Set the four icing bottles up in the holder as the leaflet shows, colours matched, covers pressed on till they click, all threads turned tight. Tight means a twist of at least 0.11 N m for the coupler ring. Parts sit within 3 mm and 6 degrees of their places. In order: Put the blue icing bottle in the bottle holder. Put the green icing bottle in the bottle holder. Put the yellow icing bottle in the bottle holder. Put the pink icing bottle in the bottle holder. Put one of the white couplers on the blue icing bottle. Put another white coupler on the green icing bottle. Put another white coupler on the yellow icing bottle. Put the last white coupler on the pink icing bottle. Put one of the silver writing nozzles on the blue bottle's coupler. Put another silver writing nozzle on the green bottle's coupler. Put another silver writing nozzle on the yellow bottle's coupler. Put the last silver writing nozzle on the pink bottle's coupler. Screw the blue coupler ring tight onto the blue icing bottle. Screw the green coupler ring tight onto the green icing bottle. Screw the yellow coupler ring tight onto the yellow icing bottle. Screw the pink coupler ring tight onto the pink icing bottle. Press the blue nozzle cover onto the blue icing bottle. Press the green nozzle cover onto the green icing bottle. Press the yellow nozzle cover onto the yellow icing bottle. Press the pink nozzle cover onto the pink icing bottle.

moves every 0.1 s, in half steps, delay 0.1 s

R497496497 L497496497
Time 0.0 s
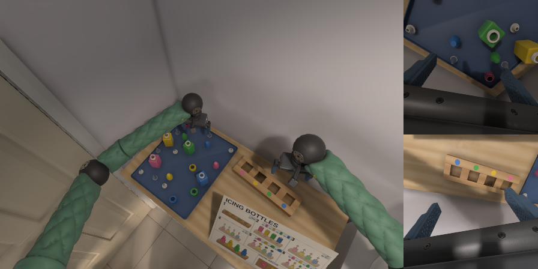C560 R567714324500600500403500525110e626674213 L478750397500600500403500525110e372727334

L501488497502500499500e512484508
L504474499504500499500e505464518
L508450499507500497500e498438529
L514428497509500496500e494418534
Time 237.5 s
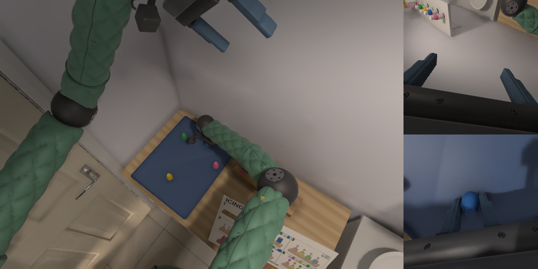C560 R490789395500600500427500568029e542671297 L513566330572567481452568556110e399629346

R497478499
R497458499
R499426498e504470505
R499404496e510456503
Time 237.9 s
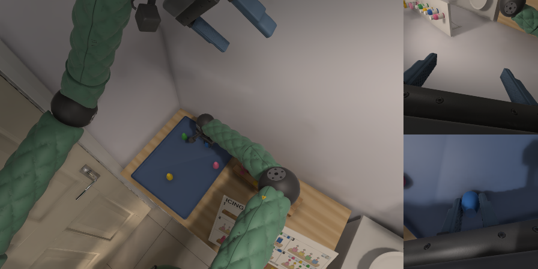C560 R490786396500600500427500568028e543669297 L513566330572567481452568556110e399629346

R500388496e514450499
R506388489e520454492
R525402475e531458481
R546418458
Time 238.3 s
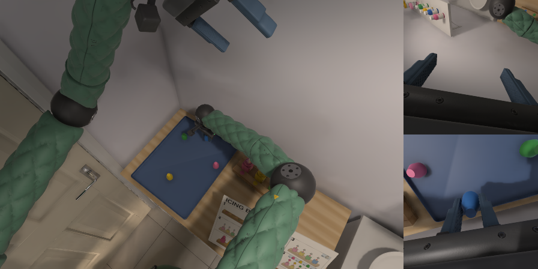C560 R490765395500600500427500568028e549656294 L513566330572567481452568556110e399629346

R566442444
R575468434
R582486429
R582492429
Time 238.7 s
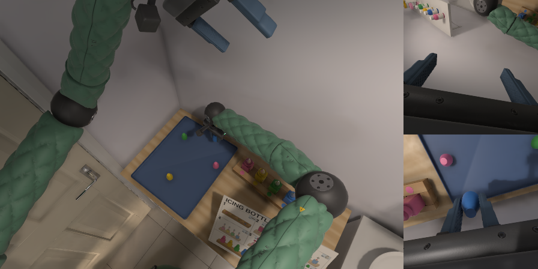C560 R503753384500600500427500568028e563647283 L513566330572567481452568556110e399629346

R583492427e551498437
R580492430e545496439
R580492430e547498432
R581496428e544506431
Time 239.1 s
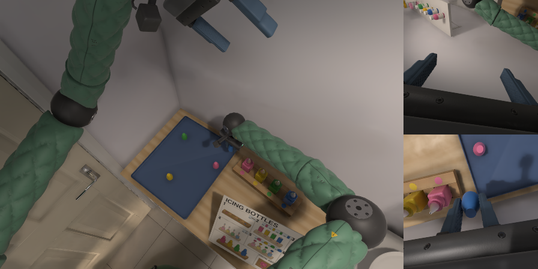C560 R521751370500600500427500568028e576645267 L513565330572567482452568556110e399629346

R583494427e540502431
R584490429
R581494428
R582498425
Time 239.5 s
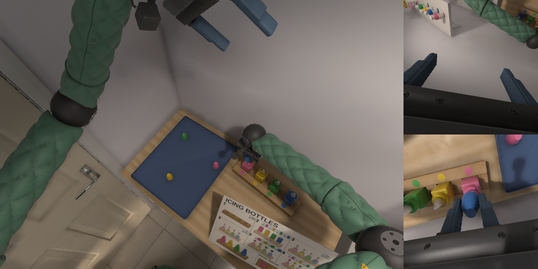C560 R538750355500600500427500568028e586643249 L513565330572567482452568556110e399628346

R580492430
R584492429
R580492430e521498434
R582494429e519500433
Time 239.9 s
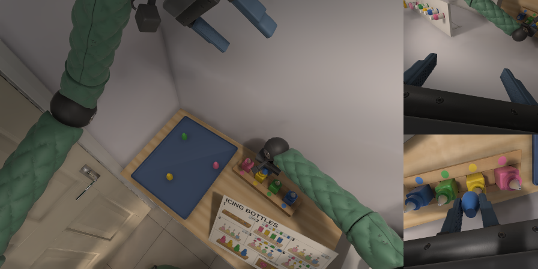C560 R556750340500600500427500568028e594643230 L513566330572567481452568556110e398629346

R580494430e516500436
R578494431
R570500438
R558506450
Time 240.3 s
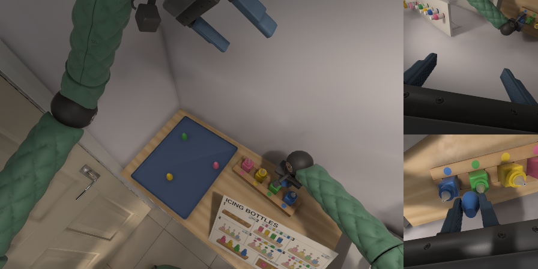C560 R575750324500600500427500568028e599642209 L513566330572567481452568556110e399629346

R534512467
R517512483
hold
R499500496
